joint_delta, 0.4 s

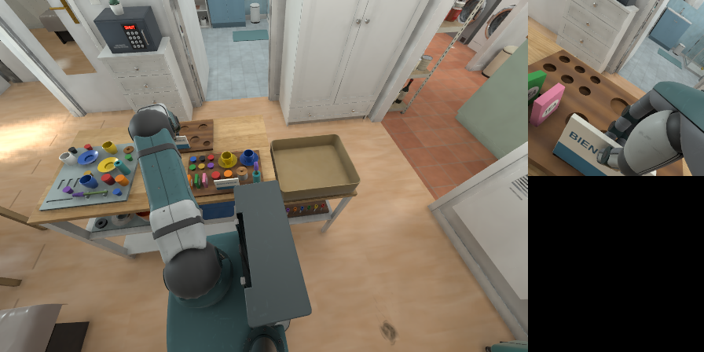R joints 77 63 68 9 19, 252 -718 902, 21 -3 -98, -4 -100 3, 4, tips 15 37 124, 21 56 125, 5 55 126. Torso joints 700. Base. Head -100 56. Camera -73 102 1641, -10 -56 -82, -98 18 0

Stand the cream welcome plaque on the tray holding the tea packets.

R499493519471478496t500505499i501498499m500497498 B500500500
